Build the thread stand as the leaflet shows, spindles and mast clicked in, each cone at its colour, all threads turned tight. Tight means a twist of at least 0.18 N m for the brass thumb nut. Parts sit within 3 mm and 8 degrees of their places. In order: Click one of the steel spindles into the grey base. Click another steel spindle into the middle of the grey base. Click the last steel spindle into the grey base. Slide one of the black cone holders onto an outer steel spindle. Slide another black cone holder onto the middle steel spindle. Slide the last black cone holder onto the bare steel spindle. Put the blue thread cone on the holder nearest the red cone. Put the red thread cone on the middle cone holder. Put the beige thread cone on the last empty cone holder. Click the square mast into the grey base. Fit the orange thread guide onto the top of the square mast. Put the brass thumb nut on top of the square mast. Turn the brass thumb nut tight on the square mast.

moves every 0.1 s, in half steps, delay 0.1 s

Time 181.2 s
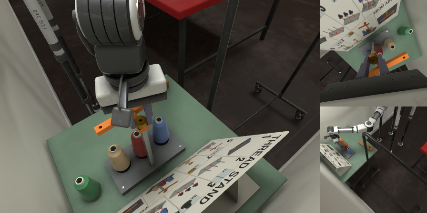C552 R482589306500600502403500475032e479544394

R500500500500492500500
R500500500500456500500
R500500500500416500500e499494504
R500500500500396500500
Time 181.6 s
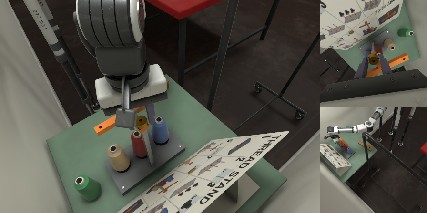C552 R482589306500600502410501456033e479544394

R500498500499390498500
R500500500499390498500e500496500
R500500500500390500500
R500500500500390500500e499488503
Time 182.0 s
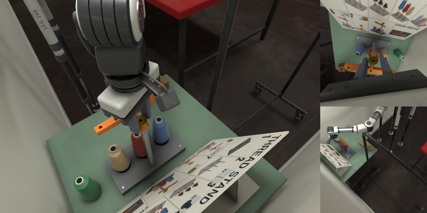C552 R483589306500600502466502406033e479543394

R500500500500390500500
R500498500499390498500e499488503
R500500500499390498500
R500500500500390500500e498490501
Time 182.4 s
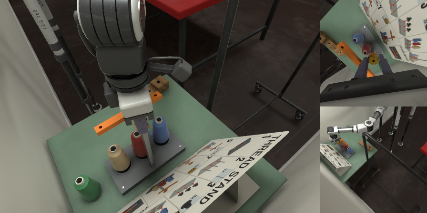C552 R483589306500600501551501414033e479541395

R500500500500390500500
R500498500500390500500
R500500500500390500500e498490501
R500500500500388500500
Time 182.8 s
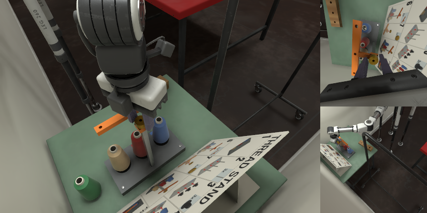C552 R482589306500600501594501466033e479540395

R500498500499388498500e496484501
R500500500500390500500
R500500500500390500500
R500500500500390500500e497492499
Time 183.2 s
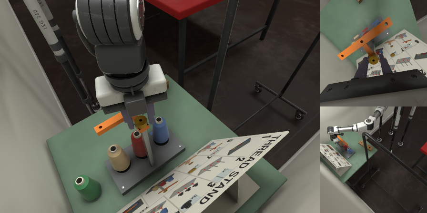C552 R483589306500600501590500543033e478538395

R500500500500390500500
R500498500500390500500e496486499
R500500500500390500500
R500498500500390500500e494482500
